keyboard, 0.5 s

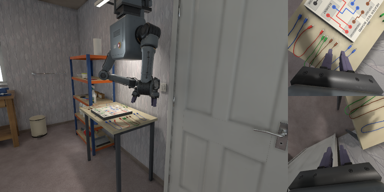R 95 344 1271, 0 100 0, -41 0 91, 25. L -109 370 1499, -33 93 15, 41 0 91, 26. Base. Camera 1355, 0 20 98, 100 -2 0

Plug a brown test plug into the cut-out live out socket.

L> a8 f49 s37 i6 e26 j8
